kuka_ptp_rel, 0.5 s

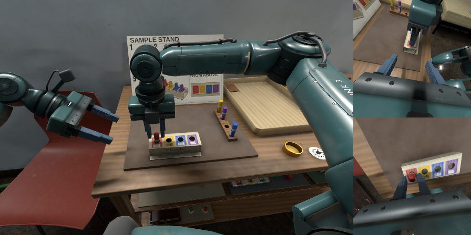R joints 101 26 -95 103 100 -88 88, 425 -64 86, 0 0 -100, -22 -98 0, 27. L joints 61 37 -48 98 110 -81 132, 444 53 125, -17 -78 -60, -98 20 2, 75. Torso joints 251. Base. Head -18 40. Camera 110 -26 409, 73 -24 -64, -31 -95 0

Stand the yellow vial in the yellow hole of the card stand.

R: PTP_REL {A1 2.64, A2 5.60, A3 0.67, A4 -0.78, A5 2.27, A6 -2.77, A7 -6.11}
